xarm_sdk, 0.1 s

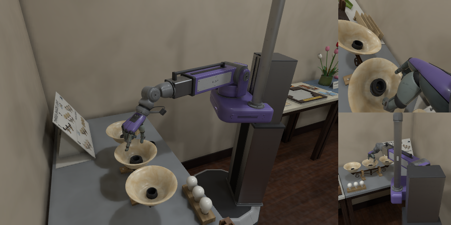R 576 440 206, 5 4 -100, 64 77 7, 44, tips 15 4 122, 15 91 122, 6 36 85, -8 31 78, -18 32 70. Base. Camera 447 1177 726, -2 -90 -44, -100 2 1
arm.set_servo_cartesian([575.8, 439.6, 205.5, 176.2, 0.5, 140.2])
arm.set_gripper_position(402)
arm.move_thumb(15.0, 4.3, 121.9)
arm.move_index(15.4, 90.6, 122.0)
arm.move_middle(6.1, 36.0, 85.1)
arm.move_ring(-8.4, 31.2, 77.7)
arm.move_little(-17.8, 32.0, 69.5)
base.move(0.0, 0.0, 0.0)

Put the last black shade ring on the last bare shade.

arm.set_servo_cartesian([586.1, 405.4, 246.8, 170.6, 3.2, 147.1])
arm.move_thumb(14.9, 4.2, 121.9)
arm.move_index(15.4, 90.8, 121.6)
arm.move_middle(6.0, 35.8, 86.0)
arm.move_ring(-8.5, 31.1, 77.7)
arm.move_little(-17.6, 32.9, 70.9)
base.move(0.1, 0.0, 0.0)
